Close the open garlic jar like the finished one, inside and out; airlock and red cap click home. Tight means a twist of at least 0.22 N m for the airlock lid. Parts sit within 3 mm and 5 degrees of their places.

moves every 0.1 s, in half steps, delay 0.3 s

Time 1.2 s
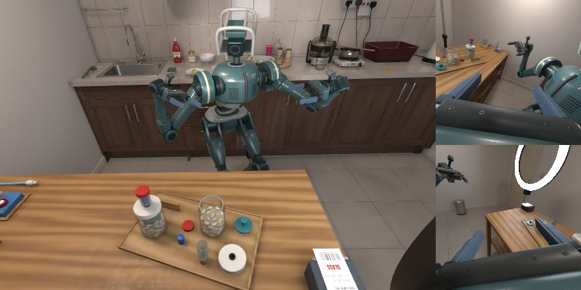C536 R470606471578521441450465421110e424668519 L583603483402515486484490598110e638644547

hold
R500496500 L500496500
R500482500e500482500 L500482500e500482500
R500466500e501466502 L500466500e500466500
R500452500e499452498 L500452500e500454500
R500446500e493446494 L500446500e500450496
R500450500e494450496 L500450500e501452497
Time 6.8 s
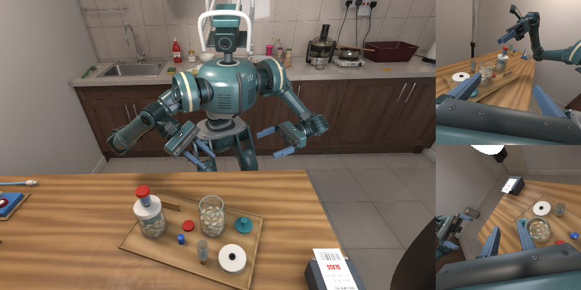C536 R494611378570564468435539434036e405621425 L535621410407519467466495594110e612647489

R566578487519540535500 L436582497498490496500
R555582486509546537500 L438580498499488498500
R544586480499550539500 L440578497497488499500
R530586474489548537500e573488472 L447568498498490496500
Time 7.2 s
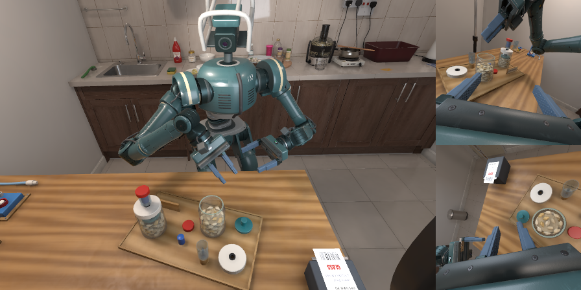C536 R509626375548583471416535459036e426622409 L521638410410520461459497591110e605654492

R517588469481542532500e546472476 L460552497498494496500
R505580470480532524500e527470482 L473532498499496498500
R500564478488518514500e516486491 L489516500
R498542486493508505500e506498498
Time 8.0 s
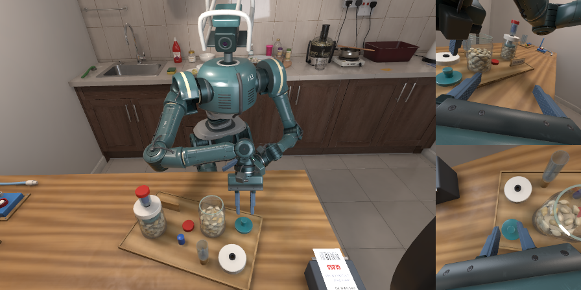C536 R518655366499586450400500502036e444619402 L507656409414521453452500588110e595661496

hold
R498514501
R496530500500498500500
R497542497
R498542494
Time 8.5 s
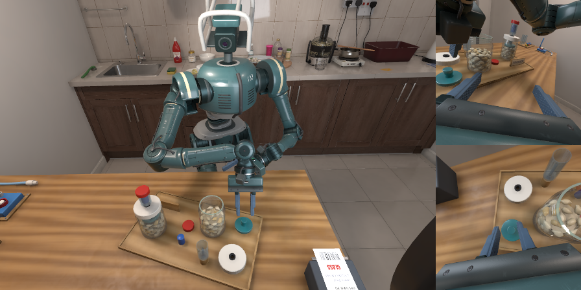C536 R518656366499587450400500502036e444619402 L507656409414522453452500588110e595660496

R500534494
R500522494
R501512497
hold
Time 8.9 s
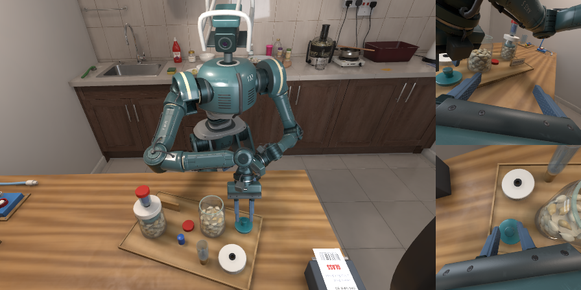C536 R517665365499586450400500501036e443623403 L507656409414522453452500588110e595660496

hold
R499498498500500500481
hold
hold
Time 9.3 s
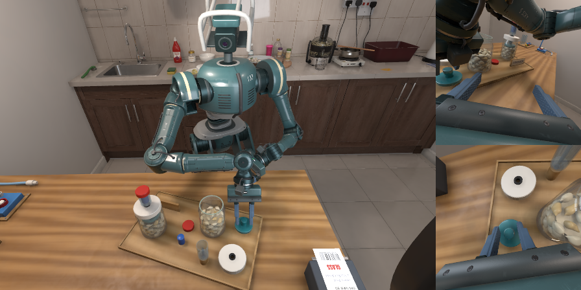C536 R517666365499587450400500501036e443623404 L507656409414522453452500588110e595660496

R500500500
hold
hold
hold
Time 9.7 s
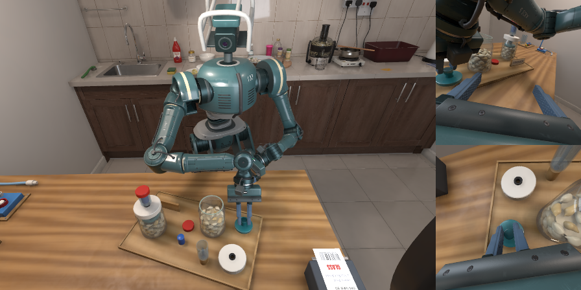C536 R517666365499587450400500501021e443623404 L507656409414522453452500588110e595660496

hold
R500480500500498500500
R500456500
R498428501500496500500
R499414503500492500500
R496400500500490500500
R492400501500490500500
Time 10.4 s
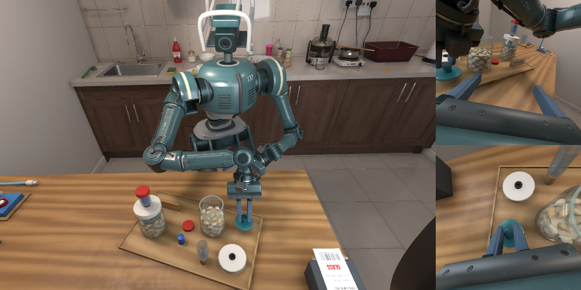C536 R517660365500587450400500500021e443621403 L507656409414522453452500588110e595660496

R486400502500490500500
R477402501500490500500
R465412499500492500500e468442496
R452428500500492500500e450444504
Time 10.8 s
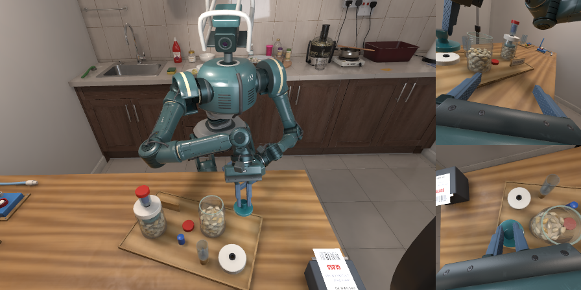C536 R516640365503587450400500493021e442613400 L507656409414521453452500588110e595660496

R439456499500492500500e439466515
R430484499500492500500e430490525
R426518499500492500500e421504535
R430540499500492500500e422510541
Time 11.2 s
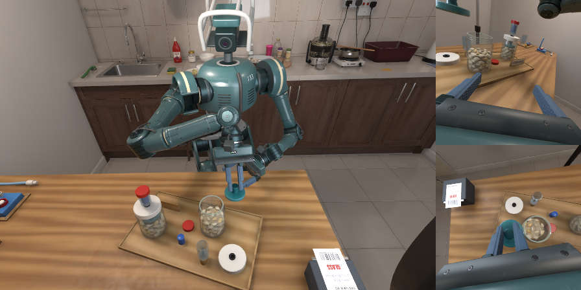C536 R506622365507587450401500486021e432601401 L507656409414521453452500588110e595660496

R450546499501494502500
R473538498501496502500
R491524499
hold
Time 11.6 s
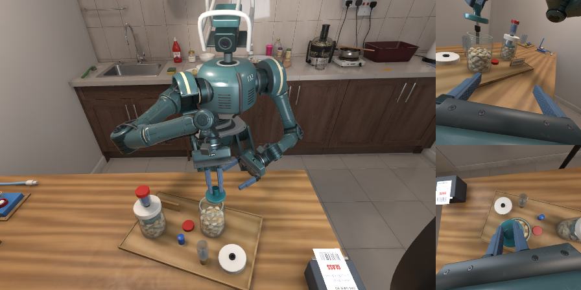C536 R492628365509587451402500481021e417603408 L507655409414522453452500588110e595660496

hold
R500498500
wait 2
R498508496
R498518494497500499500
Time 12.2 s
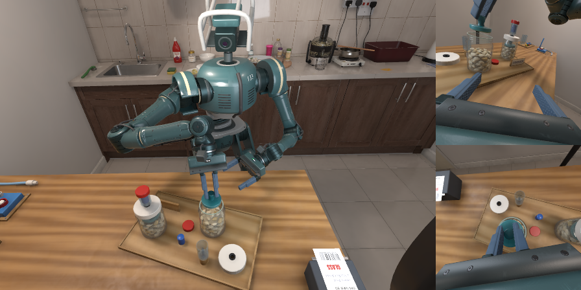C536 R491631365509587451402499480021e416604410 L507656409414522453452500588110e595660496

R497524497
R500524500
R500528500
R500538500
R500544500
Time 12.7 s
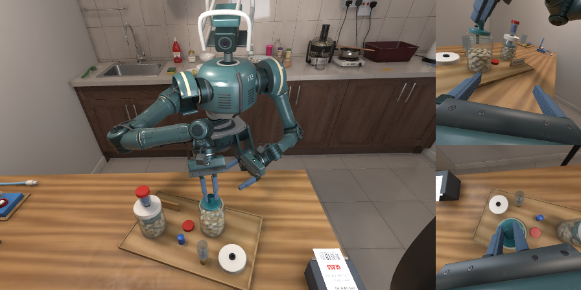C536 R490634364510586450402500480021e415605410 L507656409414522453452500588110e595660496

R500542500
R500534500
R500526500
R500514500
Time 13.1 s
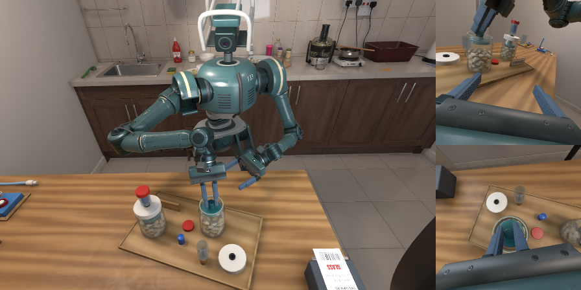C536 R491643364510586450402500480021e414608412 L507656409414522453452500588110e595660496

hold
hold
R501500502502500499510
R501500502502500499507
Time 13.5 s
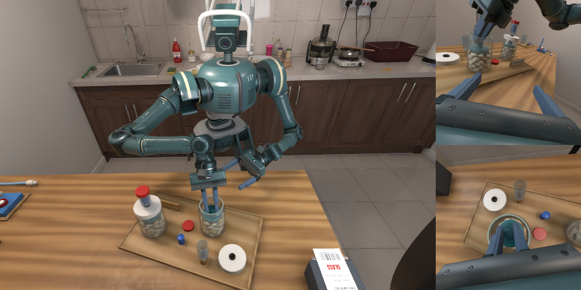C536 R490648364510586450402500480021e413609412 L507656409414522453452500588110e595660496

R500500500
hold
R500490500
R500468500
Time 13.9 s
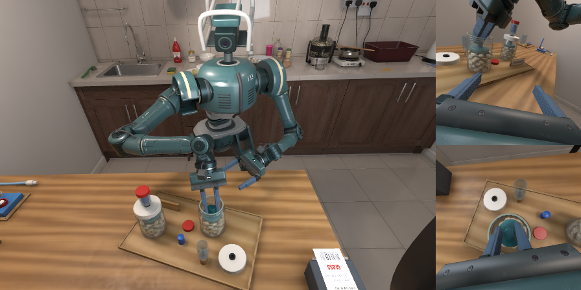C536 R491648364510587451402500480028e413609412 L507656409414522453452500588110e595660496

R501452497501498502500
R504446494503494503500
R511458480508490508500
R523476458514482512500
R538500436520474516500
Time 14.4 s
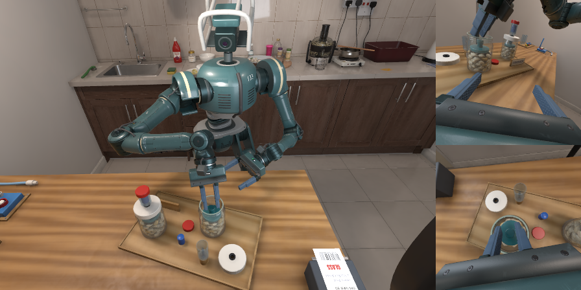C536 R491641364510587451402499479028e415607411 L507656409414522453452500588110e595660496

R546520422524468516500
R545538421528466516540
R540554429528466516540
R534572442530468514540
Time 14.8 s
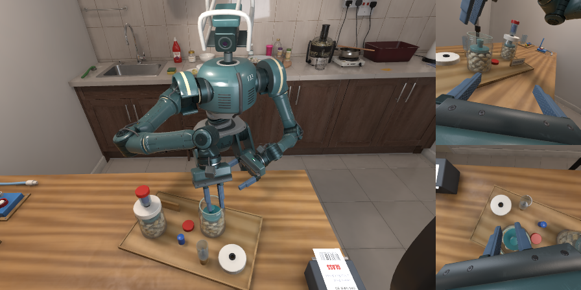C536 R496637354508593463407494465028e428605403 L507656409414522453452500588110e595660496

R526586459529468512540
R515586474526472511540
R506572489521480509540
R502548499513488505534
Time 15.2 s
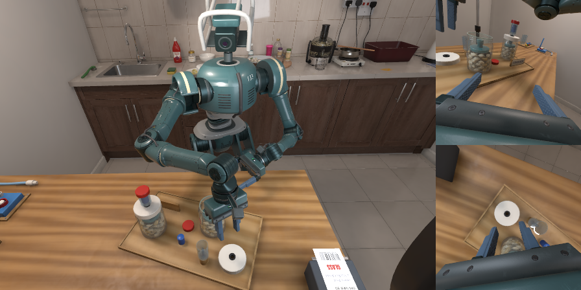C536 R504650340504599486418495442054e449606397 L507656409414522453452500588110e595660496

R498522501505494502500
R500506500
hold
hold
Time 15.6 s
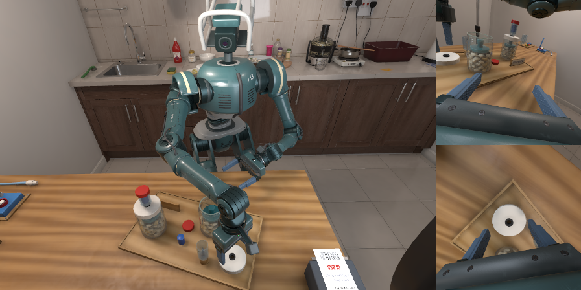C536 R505662338499600500427500432090e459607397 L507656409414522453452500588110e595660496

hold
hold
R497516499
R497532499
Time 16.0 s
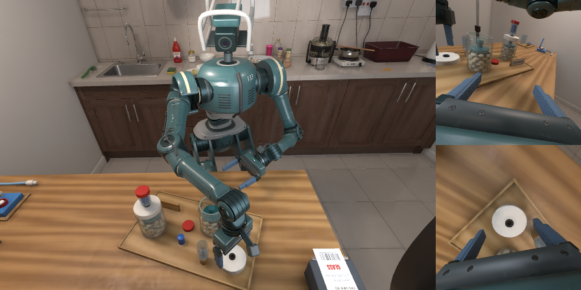C536 R505662338500600500427500431101e459607397 L507656409414522453452500588110e595660496

R498542501
R500540500
R500534500
R500524500
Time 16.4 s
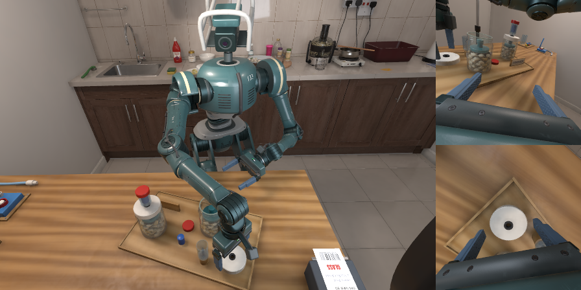C536 R505668338500600500427500431101e460609398 L507656409414522453452500588110e595660496

R502512499
hold
R500500500
R500498500498500501480
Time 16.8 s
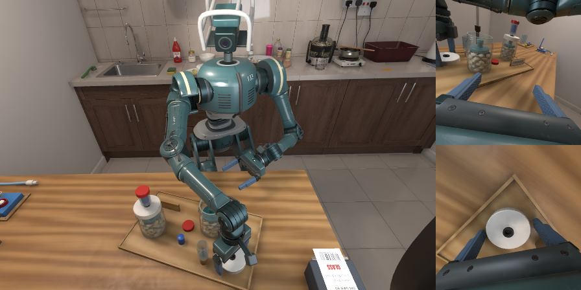C536 R505673338499600500427500431101e461611398 L507656409414522453452500588110e595660496

hold
R500500500500500500500
hold
hold
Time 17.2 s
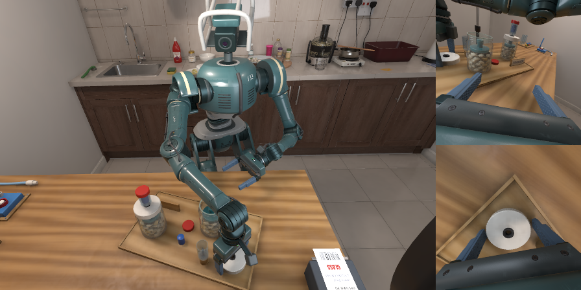C536 R505673338499600499427499431088e461612398 L507656409414522453452500588110e595660496

hold
R501478502500494500500 L496504476
R501450502500482500500 L494508448
R498420501500462500500 L495510422
R495406504500444500500 L497514406e463488431
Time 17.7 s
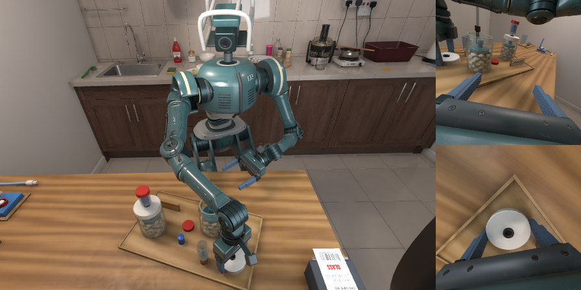C536 R505673338499600500427499431086e461612398 L507656409414522453452500588110e595660496

R494396507500434500500 L495516396e453482424
R491394510500430500500 L488516394500500500500e446474423
R487396516500430500500 L471512406
R482398525500428500500 L456508421
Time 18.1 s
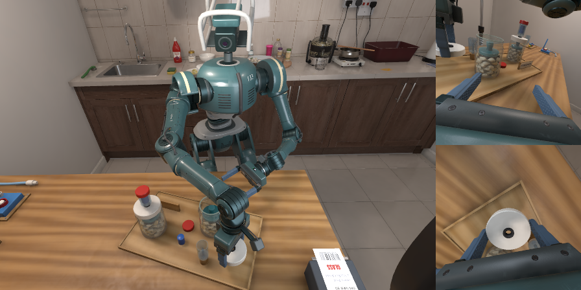C536 R505659338499600499447499415086e457605397 L506658394414522453452500588110e589658485

R472406538500428500500 L448504444499500498500
R463420550501430502500e436456507 L450502464e470482476
R453450565501432502500e416458516 L452502474e456482473
R447482576501432502500e404480525 L455500475
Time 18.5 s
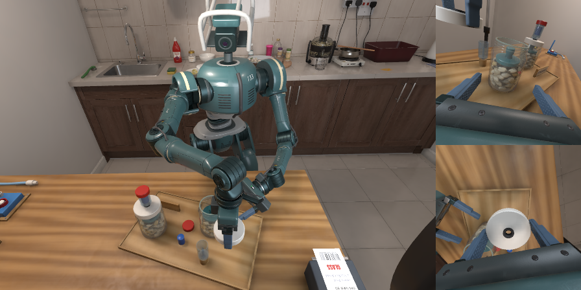C536 R502634342500600499502499400086e449594396 L499661373414521453452500588110e574651467

R448522574503434501500e413510525 L458498477
R456552562503438501500e426524526 L466504480500500500474
R473558539503448501500e452524520 L479500487e480488489
R486552519500462500500 Le492494497
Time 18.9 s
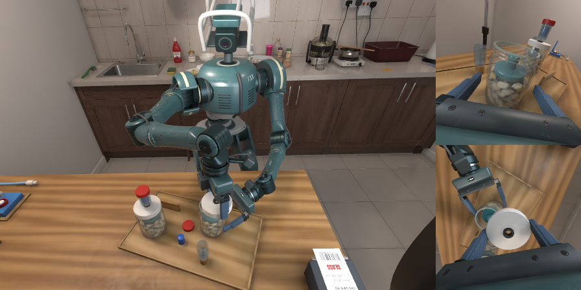C536 R493625354499600498544499410086e436589399 L491660368414522453452501588110e567648462

R498528505500480500500
R499512503
hold
R500500500
